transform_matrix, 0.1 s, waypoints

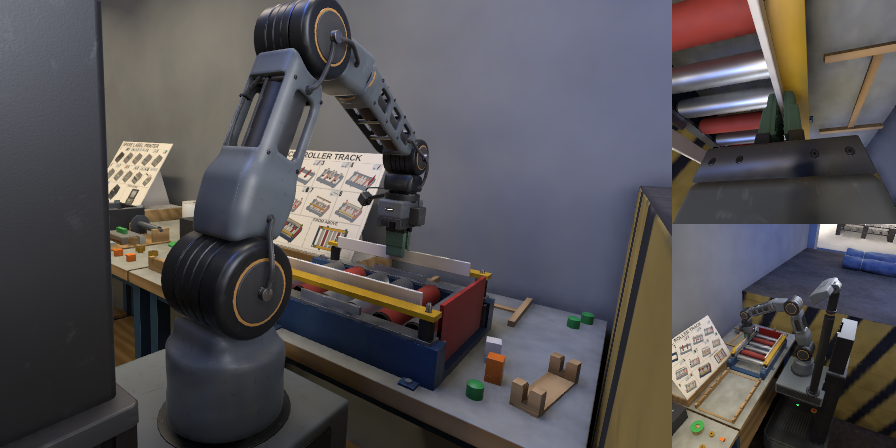R 483 1 121, -1 0 -100, 100 0 -1, 6. Base. Camera -223 -362 299, 79 59 -17, 60 -80 6
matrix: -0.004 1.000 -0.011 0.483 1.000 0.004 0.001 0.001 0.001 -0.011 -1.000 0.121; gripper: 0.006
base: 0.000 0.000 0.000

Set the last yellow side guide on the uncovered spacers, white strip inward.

matrix: 0.002 1.000 -0.003 0.483 1.000 -0.002 0.006 0.001 0.006 -0.003 -1.000 0.116; gripper: 0.000
